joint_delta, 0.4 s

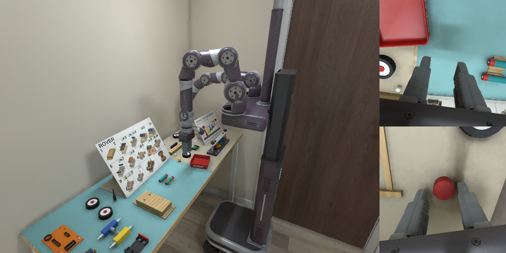R joints -1 87 0 59 0 35 76, 562 -177 40, 0 0 -100, 97 26 0, 42. L joints 21 16 66 98 -20 0 -2, 287 276 130, 0 0 -100, 1 100 0, 34. Torso joints 862. Base. Camera -215 1115 684, 46 -80 -38, -87 -49 -1

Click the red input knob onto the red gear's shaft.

R499551495451499499501500 L500501499500500500500500 B500500500
